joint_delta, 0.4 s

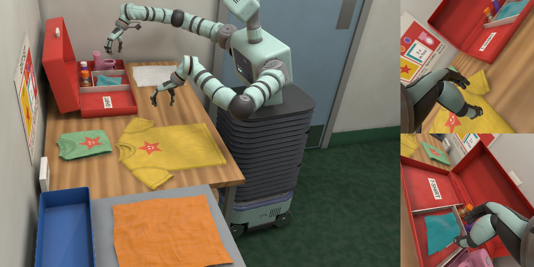R joints 90 76 -55 74 116 -77 17, 678 -350 946, 0 0 -100, 91 41 0, 38, tips 13 14 105, 18 65 105, 3 66 106. L joints 85 60 -51 116 89 -98 87, 568 118 892, 0 0 -100, -96 26 0, 54, tips 12 -6 104, 18 -73 106, 3 -73 105. Torso joints 121. Base. Camera 985 1469 1671, -34 -77 -55, -93 36 7

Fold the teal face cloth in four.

R450479542448590471306499t500500500i500500500m500499500 L500500500500500500500501t500500500i500500500m500500500 B500500500
